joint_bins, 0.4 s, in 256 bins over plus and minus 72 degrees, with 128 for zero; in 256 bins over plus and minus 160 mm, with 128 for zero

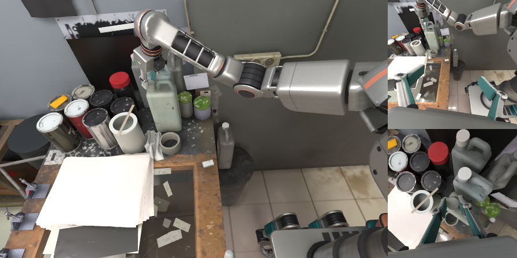R joints 64 32 -12 64 69 -139 86, 700 -583 287, 27 -27 -93, -70 -71 1, 33. L joints 60 33 -32 127 -113 99 -49, 409 36 422, 3 -82 -57, -97 11 -20, 144. Torso joints 325. Camera 516 79 828, 3 -61 -79, -100 3 -6

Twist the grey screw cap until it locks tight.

129 127 128 127 127 127 131 40 128 128 128 128 128 128 128 255 128
